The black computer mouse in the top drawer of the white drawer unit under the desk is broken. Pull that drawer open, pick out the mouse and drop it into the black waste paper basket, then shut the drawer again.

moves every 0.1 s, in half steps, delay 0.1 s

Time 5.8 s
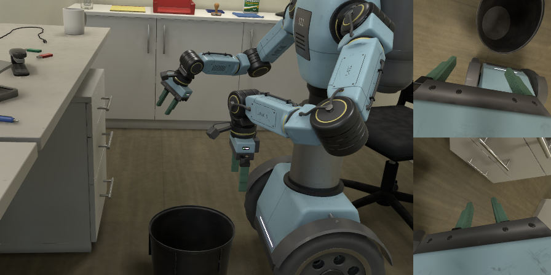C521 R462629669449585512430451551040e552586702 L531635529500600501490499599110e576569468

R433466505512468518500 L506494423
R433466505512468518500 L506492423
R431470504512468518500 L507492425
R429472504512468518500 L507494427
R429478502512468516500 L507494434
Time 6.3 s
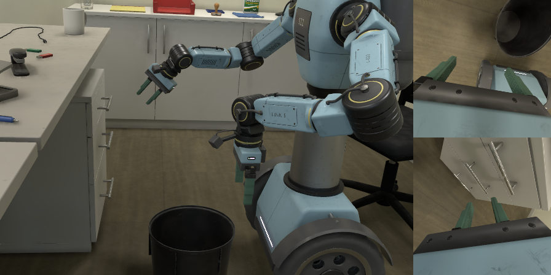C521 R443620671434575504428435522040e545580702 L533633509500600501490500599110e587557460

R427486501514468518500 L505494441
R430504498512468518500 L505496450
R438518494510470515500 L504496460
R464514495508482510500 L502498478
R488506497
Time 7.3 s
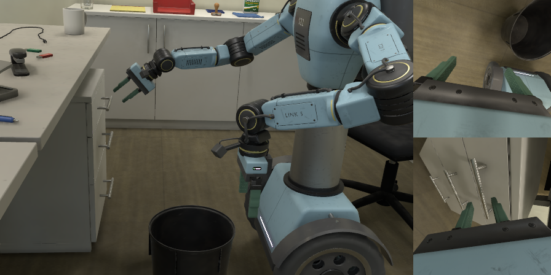C521 R422622670424564492436423493040e534578694 L534632495501600500490500599110e592550457

R458534493
R464528495
R474522497
R485512500
hold
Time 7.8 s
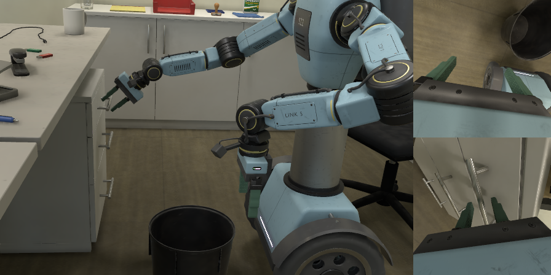C521 R413630669424564492436424493040e526576683 L534632495501600500490500599110e592550457

R500500500
hold
R500502500500500500460
hold
hold
R500498500
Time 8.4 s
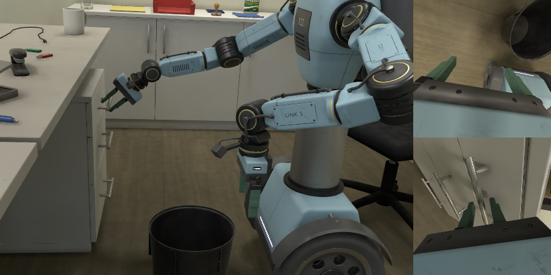C521 R413631668424564492436424493019e526576682 L534632495501600500490500599110e592550457

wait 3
R500500500500500500500
hold
hold
R518502503
R540502504
R566504507
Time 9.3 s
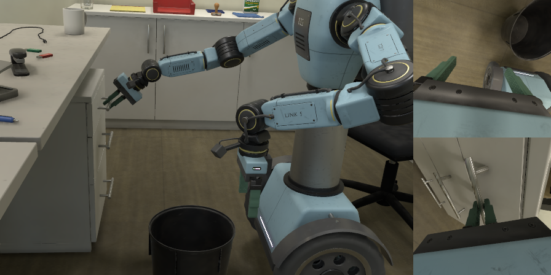C521 R414630669424564492436423493012e529578686 L534632495501600500490500599110e592550457

R589504509
R594504510
R595504509
R595506509
R597506509497498497500
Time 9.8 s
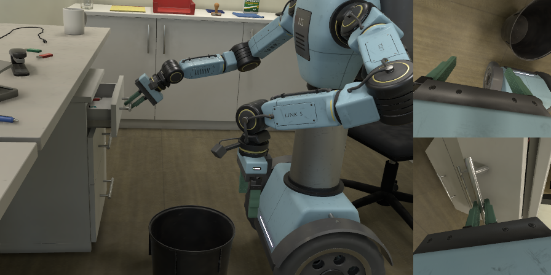C521 R437630672423563493437423493012e550583704 L534632495501600500490500599110e592550457

R597506509
R597506509
R597506509
R599506510
R599506510
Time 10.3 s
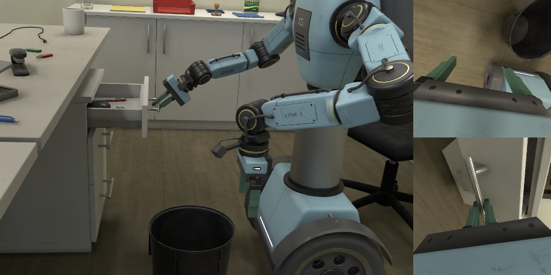C521 R463630674423563493437422493012e570579717 L534632495501600501490500599110e592550457

R597506509e567472534
R591506509e565470529
R585506508e557468525
R571506506e546470520
R557506505e535476515
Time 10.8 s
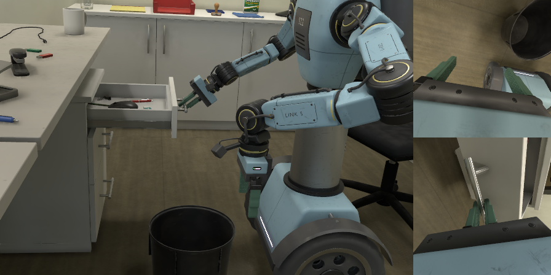C521 R486630677423563492438422492012e587571724 L534632495501600501490500599110e592550457

R532506502e518486509
Re503494503
hold
hold
R504504499499500496540
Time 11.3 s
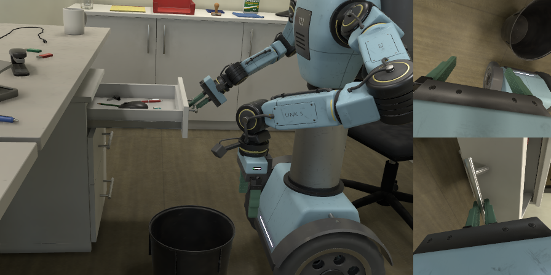C521 R492630677423563492438422492012e590570725 L534632495500600500490500599110e592550457

R508500500499500496540
R520482501499500498540
R526458505497502497540
R519446505491512494540
R509440504487524488527
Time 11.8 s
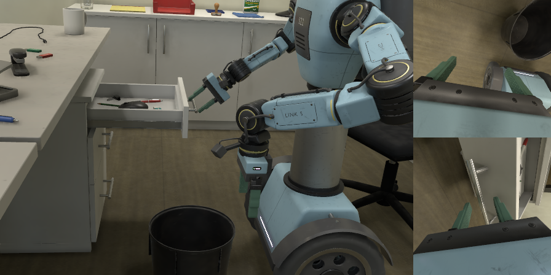C521 R496624678424565492435424495065e590562729 L534632495501600500490500599110e592550457

R499440502483530485500
R492440500483532485500
R485440500483532487500
R480444499483530487500
R468452496483530485500
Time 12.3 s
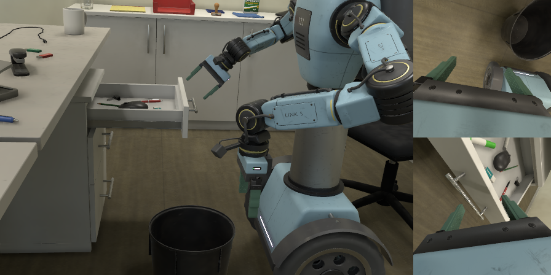C521 R495608678432573501430434526084e583557730 L534632495501600500490500599110e592550457

R456460493483530485500
R449472491483530487500
R443482489483530487500
R440492486483530487500
R438500484483530487500
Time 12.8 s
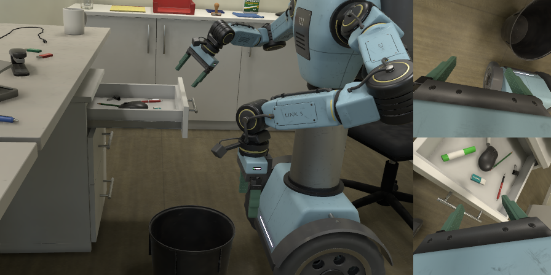C521 R482600676443582506434450556084e565571721 L534632495501600500490500599110e592550457

R440504484483530487500
R440506484483530487500
R440506486483532487500
R440506486483532487500
R442510485483530487500
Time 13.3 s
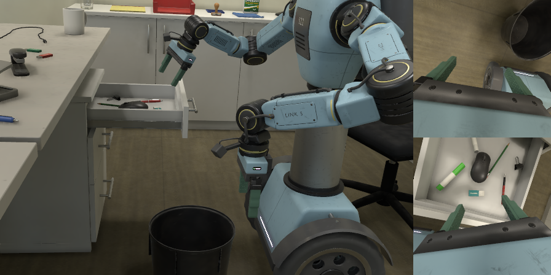C521 R466602672456590506449470580084e547579705 L534632495501600500490500599110e592550457

R444514485483530487500
R443518487483530487500
R445524488483530487500
R449532489483530487500
R453538490485530488500
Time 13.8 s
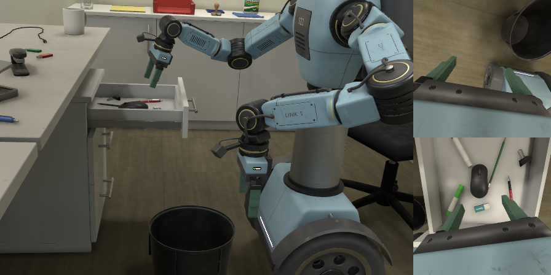C521 R450607669469595500471490595084e533579691 L534632495501600500490500599110e592550457

R456542493487524493500
R462544494493514496500
R476528498496506499500
hold
R499500502
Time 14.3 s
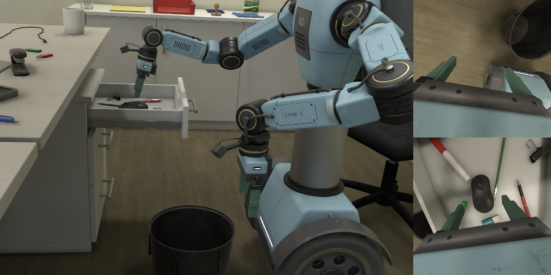C521 R441616667475597496486500599084e527577683 L534632495501600500490500599110e592550457

hold
hold
hold
R494530498500508500500
R488558497500514500500
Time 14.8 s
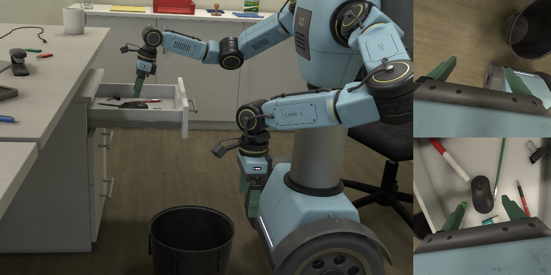C521 R441619667474596497488500599084e528578682 L534632495500600500490500599110e592550457

R489568495500512500500
R492554498
R496532499
hold
hold
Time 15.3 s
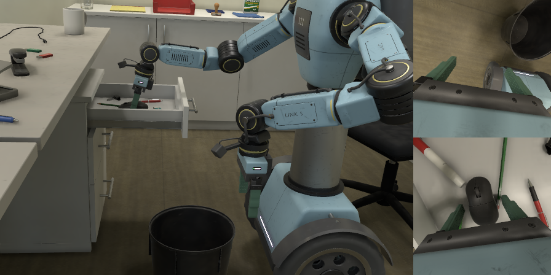C521 R439630666474597498493500600084e527579678 L534632495501600500490500599110e592550457

hold
R499500502500500500460
R500500500500500500460
R500500500500500500460
R500500500500500500460
R500500500500500500490
